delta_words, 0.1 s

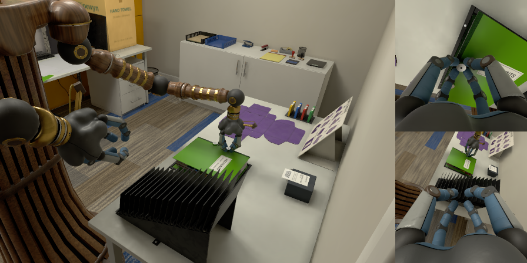R -189 426 604, 41 61 68, 67 31 -68, 28, tips 0 -23 178, 24 1 179, 0 24 179, -23 0 179. L 207 814 1172, 0 100 0, 61 0 -79, 23, tips 0 21 179, 20 1 180, 0 -21 179, -21 0 179. Base. Camera 896, 3 53 85, 100 -6 0

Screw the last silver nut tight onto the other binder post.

R right 0 close 1t500500500i500500500m500500501r500500500 L near 1 tipaway 0 close 18t500491496i489500494m500511495r509500495 B500500500
